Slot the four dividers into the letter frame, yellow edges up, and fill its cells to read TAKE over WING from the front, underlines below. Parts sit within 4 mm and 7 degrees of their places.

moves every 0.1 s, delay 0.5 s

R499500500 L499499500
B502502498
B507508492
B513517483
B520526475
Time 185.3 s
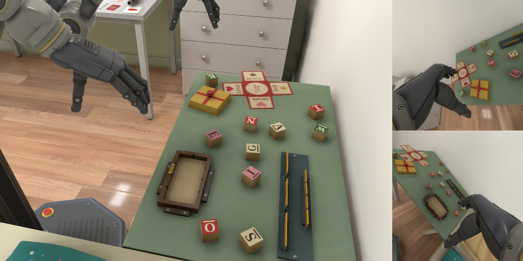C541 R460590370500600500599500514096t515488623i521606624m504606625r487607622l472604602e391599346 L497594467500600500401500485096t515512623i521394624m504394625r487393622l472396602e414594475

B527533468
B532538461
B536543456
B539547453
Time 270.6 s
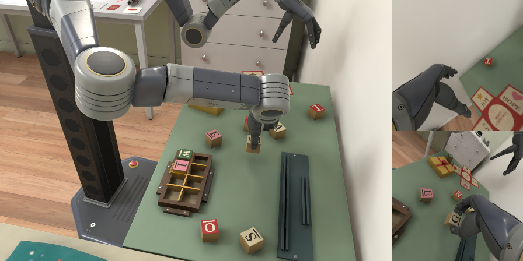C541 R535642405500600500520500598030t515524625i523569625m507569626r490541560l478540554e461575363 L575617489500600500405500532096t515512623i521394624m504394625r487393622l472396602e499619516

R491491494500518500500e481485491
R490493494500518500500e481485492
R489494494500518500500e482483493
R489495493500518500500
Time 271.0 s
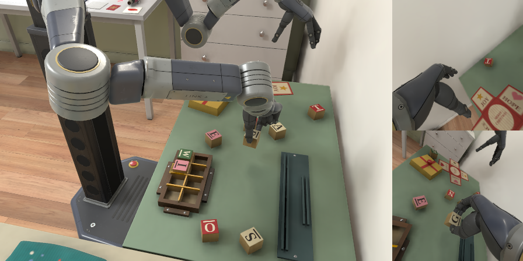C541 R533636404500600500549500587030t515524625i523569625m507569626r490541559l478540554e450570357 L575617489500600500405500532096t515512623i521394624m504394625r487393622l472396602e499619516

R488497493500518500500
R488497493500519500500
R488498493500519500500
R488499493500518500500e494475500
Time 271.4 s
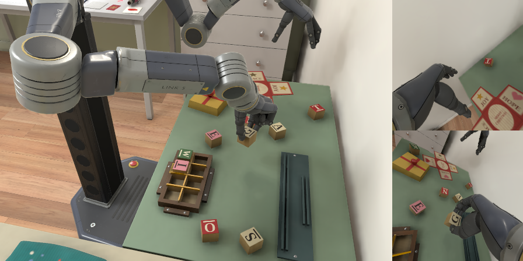C541 R529633401500600500568500573030t515524625i523569625m507569626r490541559l478540554e444565354 L575617489500600500405500532096t515512623i521394624m504394625r487393622l472396602e499619516

R488499493500518500500
R488499493500518500500
R488500494500518500500
R488500494500519500500
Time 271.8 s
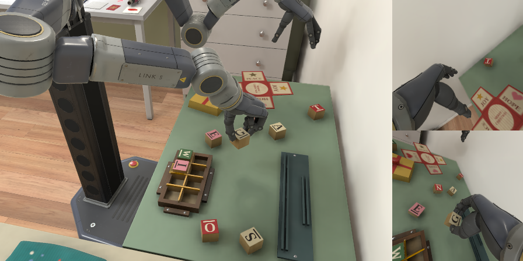C541 R524632398500600500586500551030t515524625i523569625m507569626r490541559l478540554e437556352 L574617488500600500405500532096t515512623i521394624m504394625r487393622l472396602e499619516

R488499493500519500500e486514498
R488499492500519500500e486514498
R489499493500518500500
R489499493500518500500
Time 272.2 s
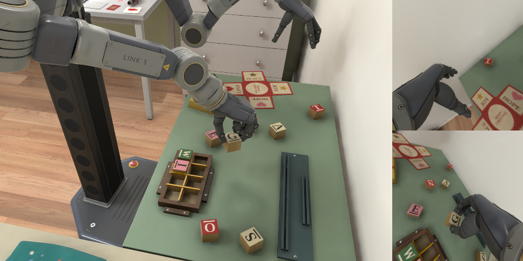C541 R519632394500600500597500526030t515524625i523569625m507569626r490541559l478540554e433546352 L575617489500600500405500532096t515512623i521394624m504394625r487393622l472396602e499619516

R488500493500518500500
R488499493499518500500
R488499492499519501500
R488499493500519500500e498511501
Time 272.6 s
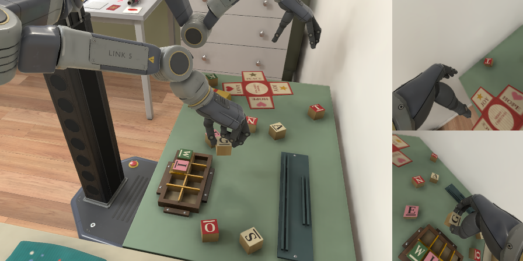C541 R513632391500600500600500495030t515524625i523569625m507569626r490541559l478540554e425553351 L574617488500600500405500532096t515512623i521394624m504394625r487393622l472396602e498619516

R488500493500518500500e500508501
R488500493500518500500
R488499493500518500500
R488499493500518500500
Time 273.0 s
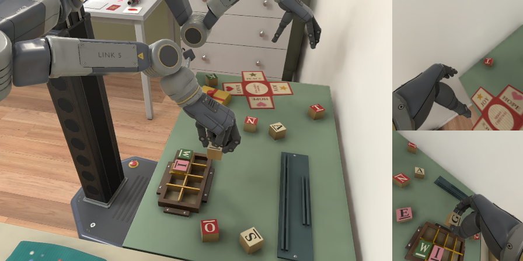C541 R509631388500600500596500470030t515524625i523569625m507569626r490541559l478540554e421559351 L574617488500600500405500532096t515512623i521394624m504394625r487393622l472396602e498619516

R488500493500518501500
R488500494500518501500
R489499494499518500500e507508501
R489499493499518500500e507507501
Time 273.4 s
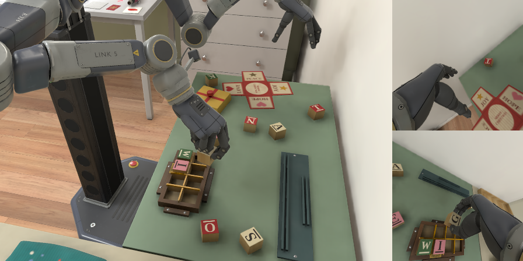C541 R504632384500600500583500445030t515524625i523569625m507569626r490541559l478540554e419564352 L575617488500600500405500532096t515512623i521394624m504394625r487393622l472396602e499619516

R488500493500518500500e505506501
R488500493500518500500e505508502
R488500493500518501500
R488501493500518501500
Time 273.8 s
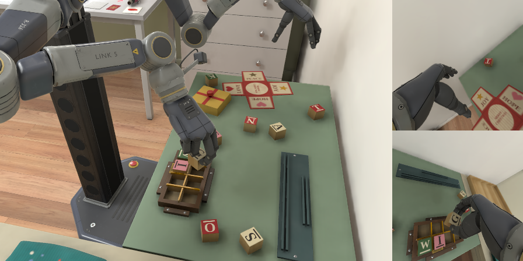C541 R499632381500600500565500424030t515524625i523569625m507569626r490541559l478540554e419569353 L575617488500600500405500532096t515512623i521394624m504394625r487393622l472396602e499619516

R488501493500517500500
R489502493499518500500
R488503493499518500500e505510503
R489504494500518500500t502508498m499495498e504508502
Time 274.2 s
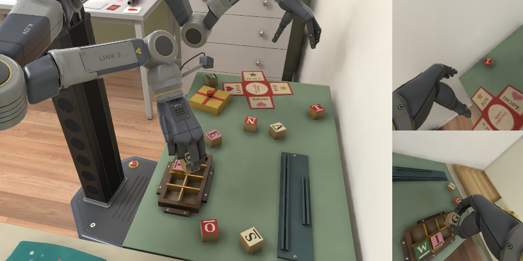C541 R493632377500600500538500407030t515524625i523569625m507569626r490541559l478540554e421573353 L574617488500600500405500532096t515512623i521394624m504394625r487393622l472396602e499619516

R490506494500518500500e506504501
R491507495500518501500e509498499
R493508496500516501500e510495498
R495509498500513500500e510494498
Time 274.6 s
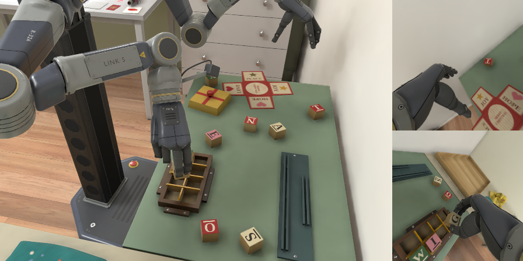C541 R489633374500600500515500401030t515524625i523569625m507569626r490541559l478540554e422577355 L574617488500600500405500532096t515512623i521394624m504394625r487393622l472396602e499619516

R496510499500507500500e507493498
R498510500500502500500t500508499i500496500m500497499e504496499
R498507500e502499500
Re501500500
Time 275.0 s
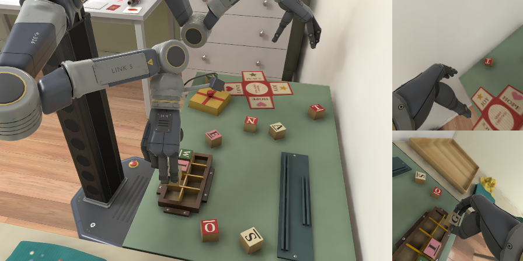C541 R485636371499600500487500401030t516523624i523569625m506568625r490541559l478540554e424579355 L575617488500600500405500532096t515512623i521394624m504394625r487393622l472396602e499619516

hold
R500499501
R500500501
R499505501501500498500
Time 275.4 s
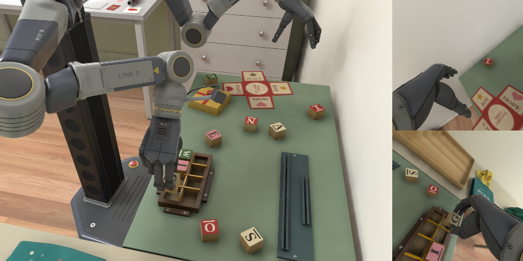C541 R484640370500600500478500402030t516523625i524569626m506568625r490541559l478540554e427577354 L575617488500600500405500532096t515512623i521394624m504394625r487393622l472396602e499619516

R499510500502500496500t499508499i500496499
R499510500502499497500
R500507501
R502504502500500500500
R503502503
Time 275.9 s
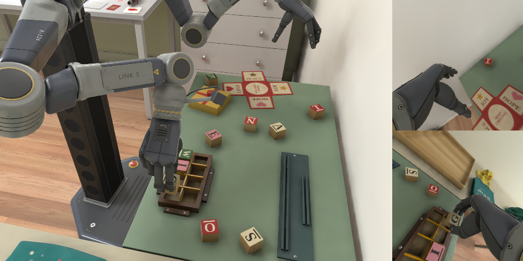C541 R484642370501600501478501402030t516523625i524569626m506568625r490541559l478540554e426577354 L575617489500600500405500532096t515512623i521394624m504394625r487393622l472396602e499619516

R502502503
R500504502
R499505501
R498506500
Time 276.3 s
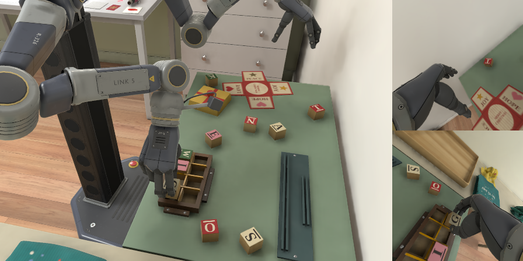C541 R484645370503600503479504402030t515523625i524568626m506569625r490541559l478540554e424579355 L574617488500600500405500532096t515512623i521394624m504394625r487393622l472396602e499619516

R498506500
R499505500t501506498i500497499m500497499e502499500
Rt500502500i500499500m500499500
R499500501t500499500i500501500m500501500
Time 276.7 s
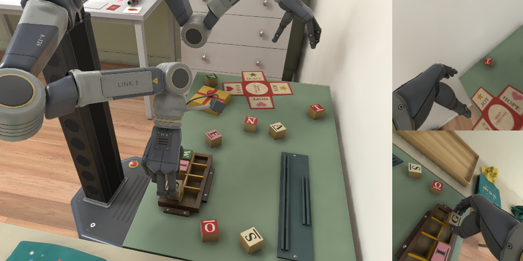C541 R485647371503600503479503402030t515524625i524569626m506569625r490541559l478540554e425580355 L574617488500600500405500532096t515512623i521394624m504394625r487393622l472396602e499619516

Rt500498500i500503500m500502500
Rt500497500i500504500m500504500
Rt500496500i500505500m500505500
Rt500496500i500505500r500500502l500500502
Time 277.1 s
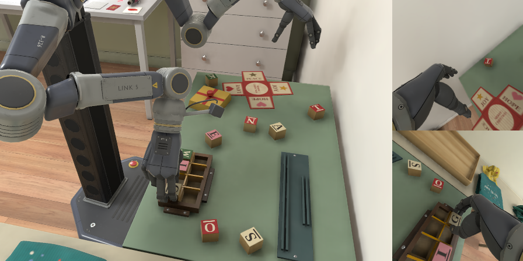C541 R485649371503600503479503402030t515523625i524568626m506569625r490541559l478540554e425580355 L575617488500600500405500532096t515512623i521394624m504394625r487393622l472396602e499619516

Rr500498503l500500503
Rt500499500r500498504l500500503
Ri499500500
Rt500501500r500500502l500500502
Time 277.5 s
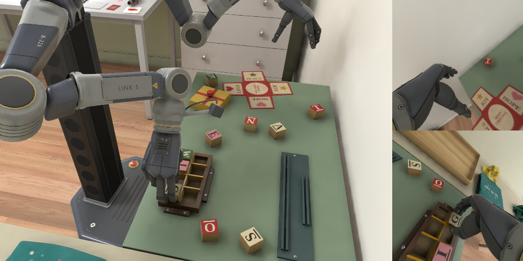C541 R485650371503600503479503402038t515520625i524573626m506573625r490541559l478540554e425580355 L574617488500600500405500532096t515512623i521394624m504394625r487393622l472396602e499619516

Rr500500502
hold
Rr500501502
Rl501499502
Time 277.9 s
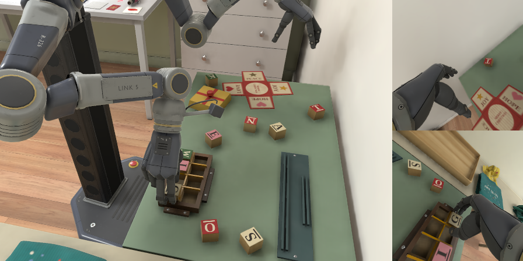C541 R485650371503600503479503402043t515517625i524576626m506575625r490539563l478540556e425580355 L575617488500600500405500532096t515512623i521394624m504394625r487393622l472396602e499619516

Rl501499501
Lr500502500
Li501500500m501500500r500520501l501508504
Li502500500r501551487l503537506
Li502500500m502500500r502562458l507561486
Lr502542447l506553460
Lr502515462l505527456
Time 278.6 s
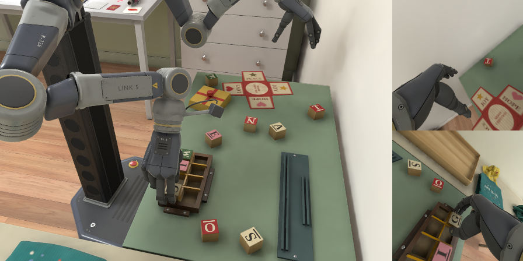C541 R485650371503600503479503402042t515518625i523576626m506575625r490540566l479539559e425580355 L575617488500600500405500532096t515512623i521394624m504394625r487394622l472396602e499619516

Ll501504474
Ll500500491
Lr500500498
L500500498r500500498l500500498
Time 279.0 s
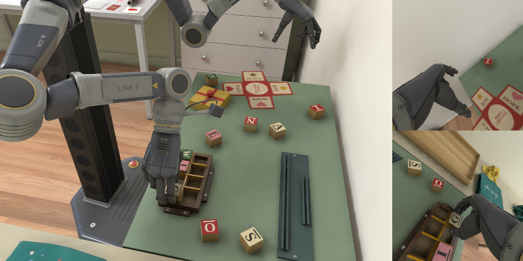C541 R485650371503600503479503402042t515518625i523576626m506575625r490540566l479539559e425580355 L575617488500600500405500532096t515512623i523394624m506394625r489459584l478457590e499619516

L501499490499500501500r500500498l500500498
L502499479498500502500r500500498e508495499
L502499468497499503500l500500498e512492501
L502500460497498504500e515489499
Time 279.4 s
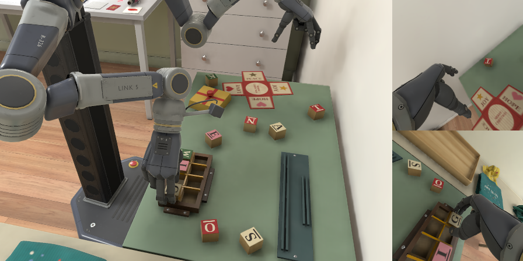C541 R485650371503600503479503402042t515518625i523576626m506575625r490540566l479539559e425580355 L575617488500600500405500532096t515512623i523394624m506394625r490460569l479462563e499619516

L501502454497497504500e518487497
L500504452498496505500e520484497
L499507453499493505500e522481496
L499510457500490505500e522478496
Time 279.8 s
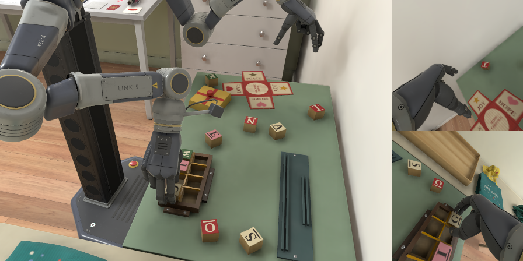C541 R485649371503600503479503402042t515518625i523576626m506575625r490540566l479539559e425580355 L575617482497600498405498532096t515512623i523394624m506394625r490460567l479462561e500618515

L500513465502488504500e522476496
L504515474503485502500e521474496
L508515483503483500500e519474496
L512514492503481498500e518474496
